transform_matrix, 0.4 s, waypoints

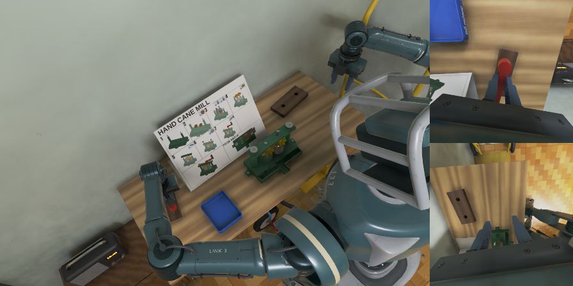R 401 -332 257, 0 0 -100, -99 -16 0, 45. L 510 405 77, 0 0 -100, 25 97 0, 15. Base. Camera -23 404 1053, 53 -23 -82, -57 -81 -14
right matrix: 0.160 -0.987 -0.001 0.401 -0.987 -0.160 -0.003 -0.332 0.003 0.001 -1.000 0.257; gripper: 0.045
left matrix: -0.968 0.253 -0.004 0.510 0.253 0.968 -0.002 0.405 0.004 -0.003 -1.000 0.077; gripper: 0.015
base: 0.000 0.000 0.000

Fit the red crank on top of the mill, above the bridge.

right matrix: 0.160 -0.987 -0.001 0.400 -0.987 -0.160 -0.002 -0.332 0.002 0.001 -1.000 0.256
left matrix: -0.903 0.430 -0.002 0.503 0.430 0.903 0.002 0.318 0.003 0.001 -1.000 0.199; gripper: 0.000
